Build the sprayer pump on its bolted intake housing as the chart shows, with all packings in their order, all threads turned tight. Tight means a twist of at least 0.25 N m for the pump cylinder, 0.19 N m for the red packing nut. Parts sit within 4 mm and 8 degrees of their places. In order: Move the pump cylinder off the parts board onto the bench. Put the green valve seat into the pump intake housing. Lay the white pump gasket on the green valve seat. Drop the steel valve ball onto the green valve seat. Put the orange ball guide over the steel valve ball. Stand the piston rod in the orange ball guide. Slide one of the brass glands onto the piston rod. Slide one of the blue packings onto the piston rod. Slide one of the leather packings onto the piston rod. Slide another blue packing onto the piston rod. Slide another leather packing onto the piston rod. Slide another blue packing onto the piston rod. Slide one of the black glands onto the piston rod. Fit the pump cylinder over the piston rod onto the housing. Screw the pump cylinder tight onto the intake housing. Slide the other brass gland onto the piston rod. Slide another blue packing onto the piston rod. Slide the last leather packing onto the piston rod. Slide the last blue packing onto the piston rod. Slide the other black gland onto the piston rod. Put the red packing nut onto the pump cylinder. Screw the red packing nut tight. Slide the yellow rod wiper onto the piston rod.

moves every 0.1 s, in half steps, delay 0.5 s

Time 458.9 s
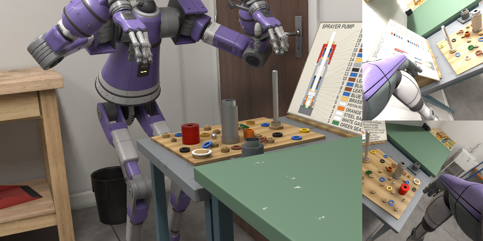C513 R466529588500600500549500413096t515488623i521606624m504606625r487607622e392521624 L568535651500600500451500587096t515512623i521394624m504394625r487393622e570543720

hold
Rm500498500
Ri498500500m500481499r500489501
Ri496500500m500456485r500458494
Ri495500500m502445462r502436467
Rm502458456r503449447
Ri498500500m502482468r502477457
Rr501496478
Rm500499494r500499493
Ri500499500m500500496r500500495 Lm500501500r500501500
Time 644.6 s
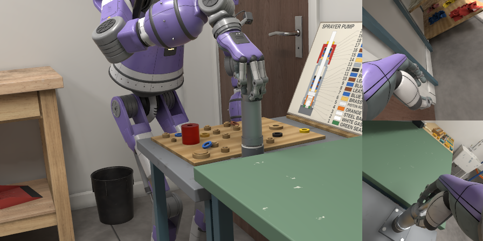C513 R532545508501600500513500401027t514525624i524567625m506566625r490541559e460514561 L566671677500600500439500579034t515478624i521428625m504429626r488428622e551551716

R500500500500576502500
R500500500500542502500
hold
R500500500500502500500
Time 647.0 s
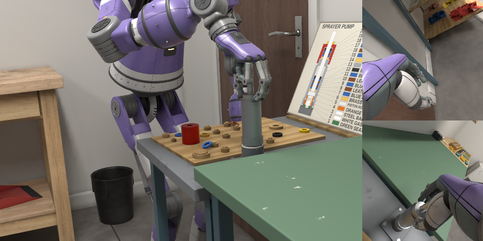C513 R532545508499600500582501443037t515520624i524573626m506573626r490540564e450511559 L566671677500600500439500579034t515478624i521428625m504429626r488428622e551551716

R500498502498450500500
hold
hold
hold
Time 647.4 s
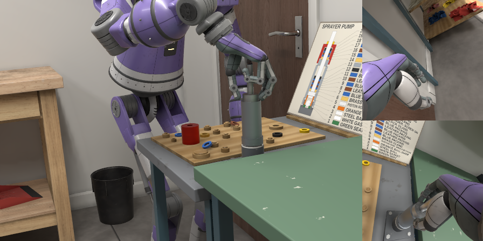C513 R532545508500600500600500501037t515521624i524573626m506573626r490540565e461505557 L566671677500600500439500579034t515478624i521428625m504429626r488428622e551551716

R500502498500506500500t500502500i500496499m500496499
R501502498500512500500t500505500i500494499m500494499
R500500500500518500500i500495500
R498500500500528500500t500504500i500501500m500501500
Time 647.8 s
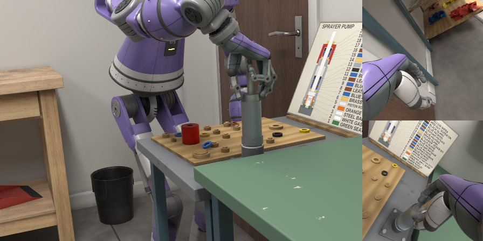C513 R532544508500600500595500530037t515521624i524573626m506573626r490540566e469500557 L566671677500600500439500579034t515478624i521428625m504429626r488428622e551551716

R498502499500558500500t501504499i499499499m500498499
R498502499500588500500t502513497i498494498m500493497r500501498e418534503
R500500500500604500500t503521494i498487497m499487496r500500497
R500500502500604498500t503523493i498486497m499487496r500500497
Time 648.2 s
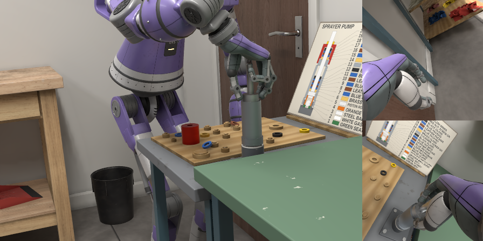C513 R533545508500600500597500525031t515523624i524569625m506569625r490540566e466502557 L566671677500600500439500579034t515478624i521428625m504429626r488428622e551551716

R502500501500604498500i498486497m499487496r500500497
R500500502500608498500t504523493m500488496r500500497
R502500501500608498500r500500497
R502500501500608500500r500500497
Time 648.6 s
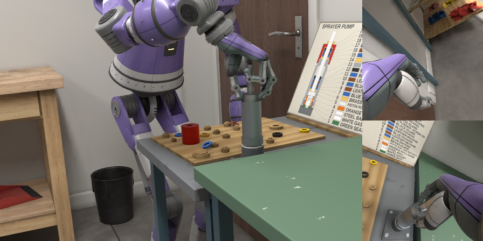C513 R532545508499600500597501477029t514526624i524570625m506569625r490540565e452509558 L566671677500600500439500579034t515478624i521428625m504429626r488428622e551551716

R502498500500610500500
R504500499500608502500r500501497
R504500499500610502500e607484515
R504498499500610502500
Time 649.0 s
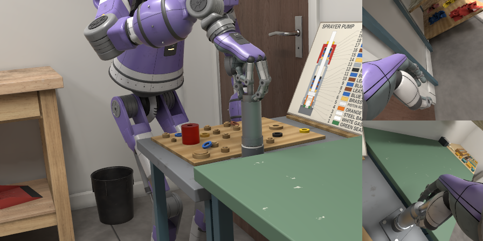C513 R532545508500600500556500417027t514526624i524568625m505567625r490540561e453512559 L566671677500600500439500579034t515478624i521428625m504429626r488428622e551551716

R502498500499602502500t506525492m500490496r500501499
R502498500499590502500
R502498500500572502500
R502498500500542502500t508525492r500501499
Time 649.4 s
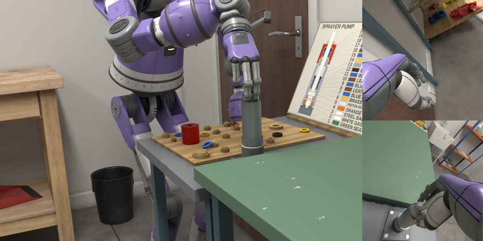C513 R532545508501600501482501402027t513525624i524568625m506566625r490541558e471512562 L566671677500600500439500579034t515478624i521428625m504429626r488428622e551551717

hold
hold
R500500500500500500500
hold
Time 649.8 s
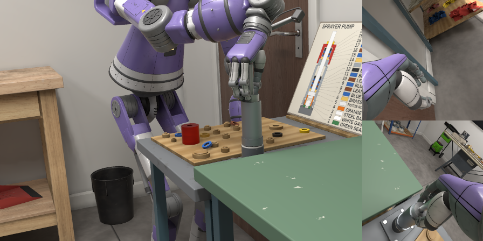C513 R532545508500600500423500436027t512525624i524567625m505566625r490542557e491504567 L566671678500600500439500579034t515478624i521428625m504429626r488428622e551551717

hold
hold
Rt507523493
R501500498500492500500t503511498i499494499m500495499
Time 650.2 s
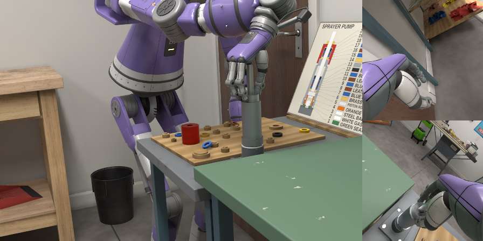C513 R532545508500600500416500445027t513525624i524567625m505566625r490543556e493503568 L566671677500600500439500579034t515478624i521428625m504429626r488428622e551551717

R501498496500480502500t499500500i500501500m500500501
R501498496502450501500t500499500m500501500
R501500498502420501500t500499500i500502500m500502500
R498500500502402500500t500499500i500502500m500502499
R499500502500394500500t500498499i500504500m500503499e389528474
